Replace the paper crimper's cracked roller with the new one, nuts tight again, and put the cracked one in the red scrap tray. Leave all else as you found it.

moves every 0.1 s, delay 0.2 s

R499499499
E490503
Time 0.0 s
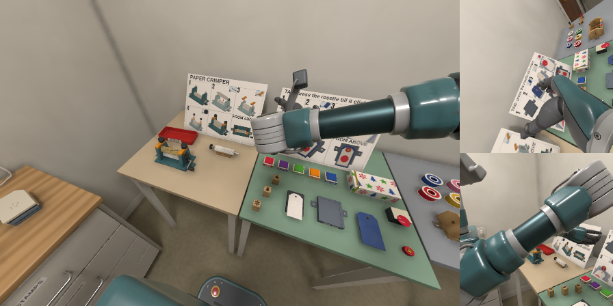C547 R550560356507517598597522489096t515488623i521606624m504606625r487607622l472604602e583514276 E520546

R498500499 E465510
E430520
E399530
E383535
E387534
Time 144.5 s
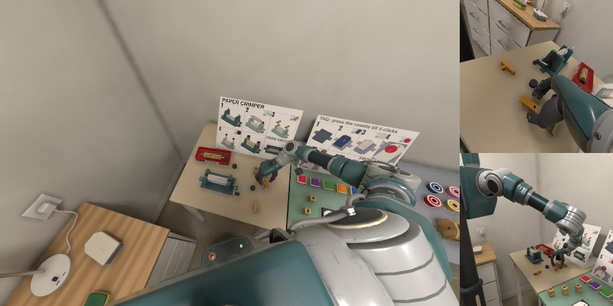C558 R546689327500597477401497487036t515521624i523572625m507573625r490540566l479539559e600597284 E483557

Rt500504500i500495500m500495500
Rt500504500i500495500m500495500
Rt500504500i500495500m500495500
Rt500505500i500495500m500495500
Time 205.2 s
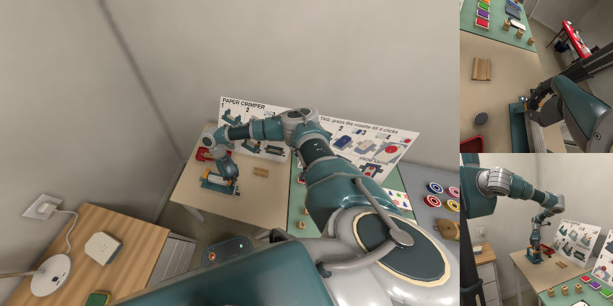C558 R501669327500600500562500421021t515527624i524563626m506563625r490541565l479540559e552585323 E483557

R500499498500554501500l500500498e542502485
R500499499500554501500r500500497l500500498
R500499499500554500500
R500499499501554500500t504515496r500501497l500501498e544497478
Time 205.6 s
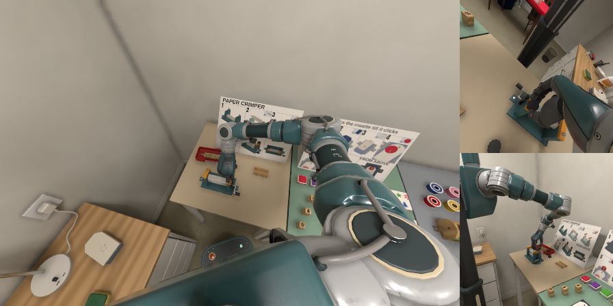C558 R501669327500600500482500402020t514527624i524562625m506563625r490540561l479540555e566587319 E483557

R500499499501554501500
R500499499501553501500
R501499498501550501500r500501498l500501498e531489482
R501500498501544500500
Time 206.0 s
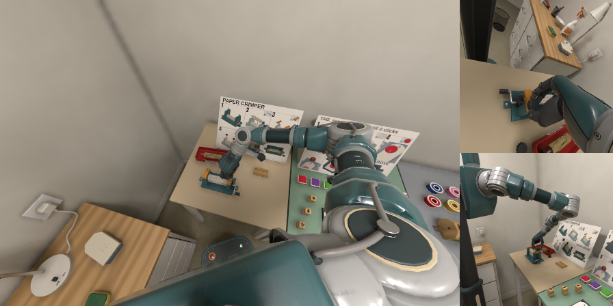C558 R500669327501600500420501440020t514528624i524563625m506563625r490541558l478541553e583586311 E483557

R500499498501538501500e518497485
R499499497500536501500e517513477
R499499497501536501500e516527468
R499500497501537500500
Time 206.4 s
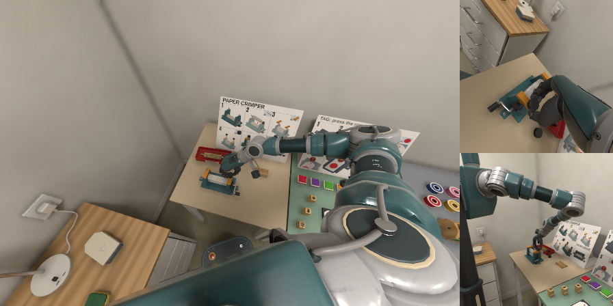C558 R501669327501600500400501498020t515528624i524563626m506563626r490542556l478542551e592583305 E483557

R499499497501540500500
R499499497501545500500t504513497r500501500
R499499498501550500500
R499499498501553500500
